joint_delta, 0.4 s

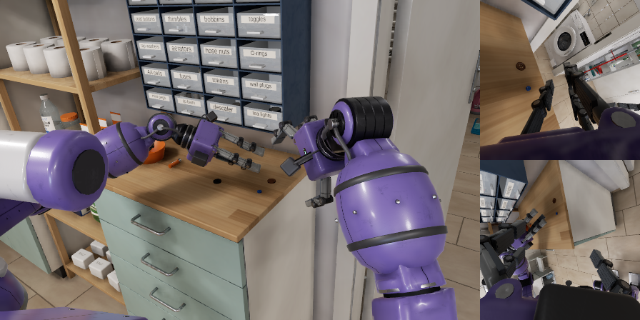R joints 82 64 -4 104 -91 87 -98, 666 -147 187, 42 61 -68, -38 -56 -74, 128. L joints 87 60 -31 90 -86 49 40, 773 43 109, 47 -76 -45, -18 -58 80, 27. Torso joints 304. Camera 75 -452 557, 71 54 -46, 58 -81 -7

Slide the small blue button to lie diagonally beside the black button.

R500500501500501500500500 L552432461350554587522500
